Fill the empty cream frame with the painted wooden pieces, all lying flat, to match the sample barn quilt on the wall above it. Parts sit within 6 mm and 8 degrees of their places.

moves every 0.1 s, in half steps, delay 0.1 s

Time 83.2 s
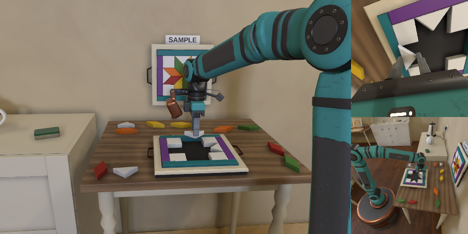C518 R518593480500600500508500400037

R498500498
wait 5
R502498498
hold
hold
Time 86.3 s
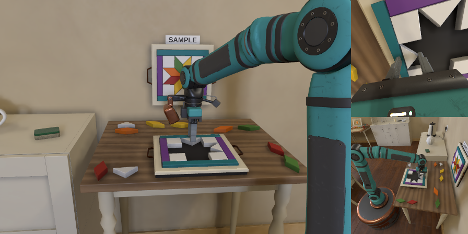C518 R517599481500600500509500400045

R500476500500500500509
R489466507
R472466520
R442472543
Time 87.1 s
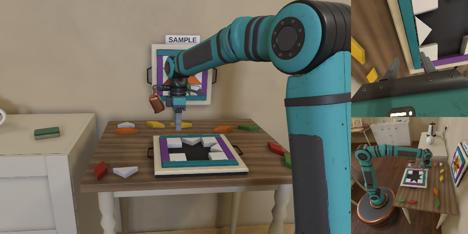C518 R498591496500600499509499400054

R373498595500502502500
R373498595
R371500595
R374500596502500500500
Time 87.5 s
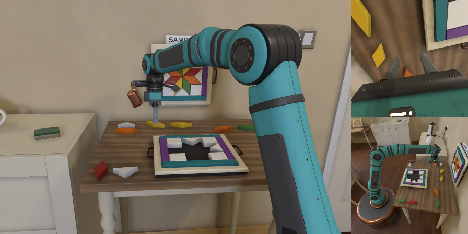C518 R475591513500600499508499400054

R374502594
R380514591
R391528582502502502500
R417532562
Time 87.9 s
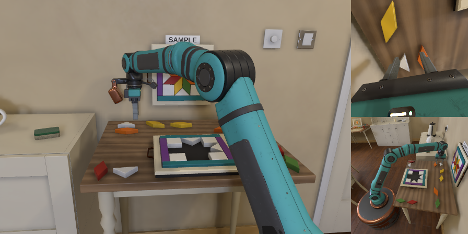C518 R453594529501600499508499400054

R445526542
R472512520
hold
hold
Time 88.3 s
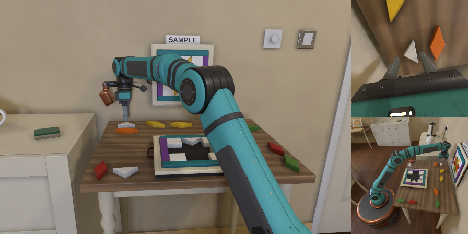C518 R446598535500600500507500400054

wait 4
R504496500
hold
hold
hold
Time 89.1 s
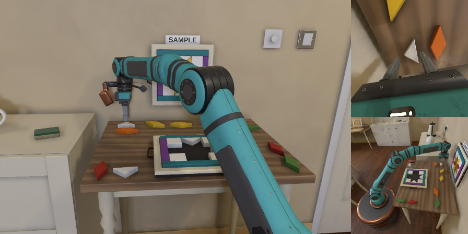C518 R446598535500600500507500400054

R504510496
R506522496
R506528496
R504522498
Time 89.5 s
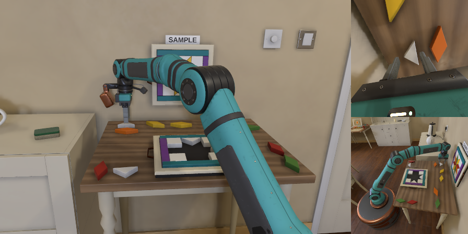C518 R447601535500600500507500400054

R502514498
R502506498500500500460
R502502498500500500460
R502498498500500500460
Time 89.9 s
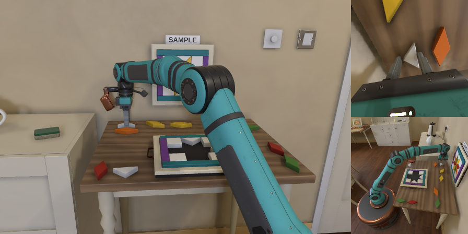C518 R447603535500600500507500400037

R502498498500500500490
R502498498500500500490
R502498498500500500490
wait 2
R502494500
R502472500
R504446496
R513428485
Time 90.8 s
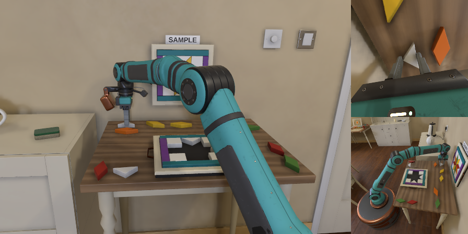C518 R447602535500600500507500400037

R524430470
R548446443
R568462419
R588476396
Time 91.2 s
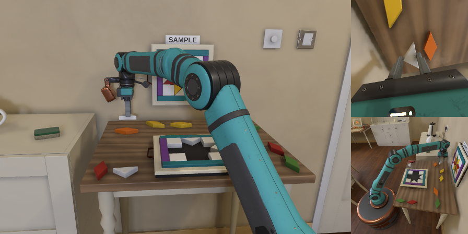C518 R452591528500600500507500400037

R597486383
R601494377
R603496375
R603498377498498500500
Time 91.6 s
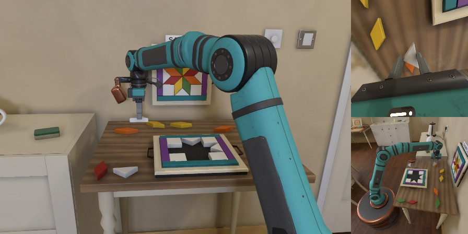C518 R466589511500600500507500400037

R603496377
R601496377
R602496376
R602498376
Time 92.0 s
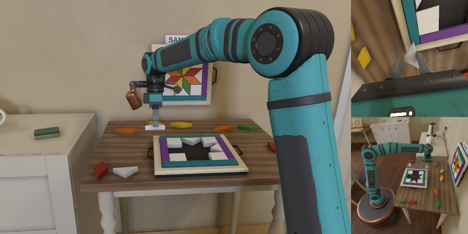C518 R487589486499600500508500400037

R602498376
R600498376
R600500378500498498500
R596510383
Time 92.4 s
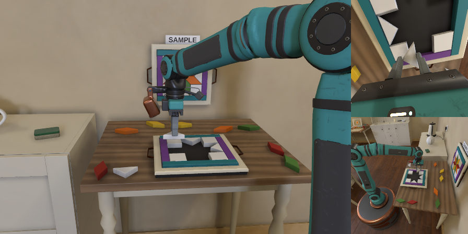C518 R503589467499600500508500400037

R587520393
R566524418
R545520444
R523512472
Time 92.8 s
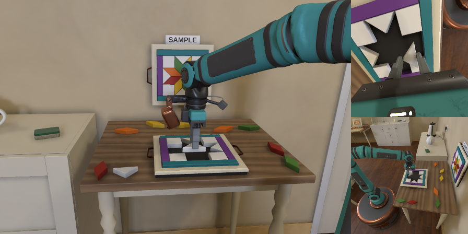C518 R519592446500600500509500400037

R511504487
hold
hold
hold
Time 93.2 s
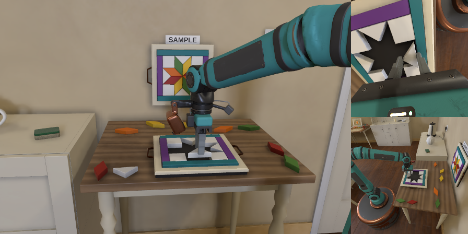C518 R521594444500600500509500400037

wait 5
R498498498
hold
hold
hold
R500504498500500502500
R500508498
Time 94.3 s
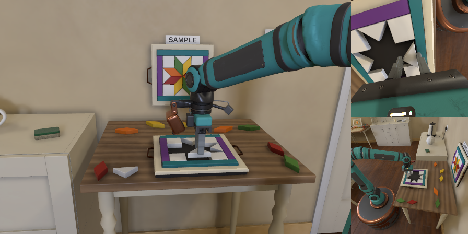C518 R521594444500600500509500400037

R500514498
R500516496
R501516494
R501516492
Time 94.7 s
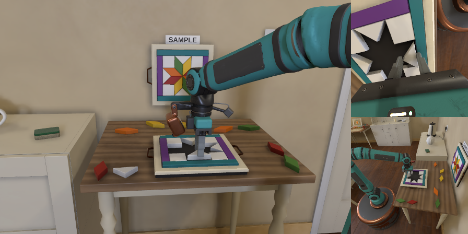C518 R521596444500600500509500400037

R501510492
R501506494
hold
hold
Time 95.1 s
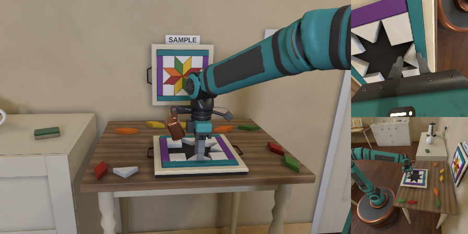C518 R521598443500600500509500400037

hold
R502498500500500500510
R502498500500500500508
hold
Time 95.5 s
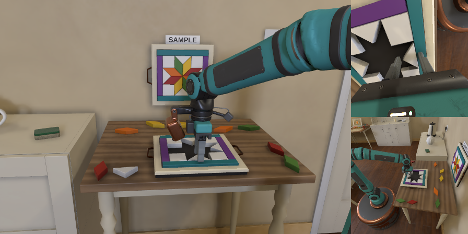C518 R521599443500600500509500400047

R500498498
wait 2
R500486498
R498476498500500500509
R486468495
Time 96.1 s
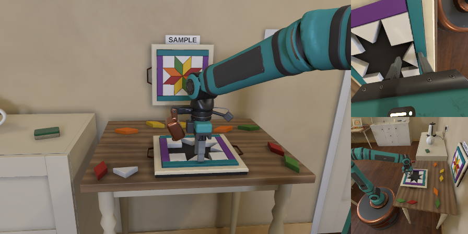C518 R521598443500600500509500400045

R467470489
R433476482500498500500
R400484473500496500500
R373490466500494500500
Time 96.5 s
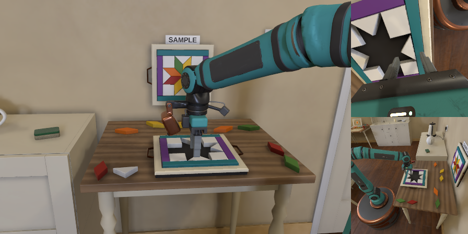C518 R513593441500600500509500400054

R357496462500492500500
R352498458500492502500
R352500458500494502500
R358510461500494502500
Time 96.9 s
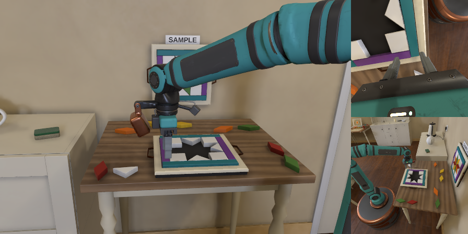C518 R488593435501600500514500401054

R370522465500494502500
R401526473
R434522481
R467512490500498502500
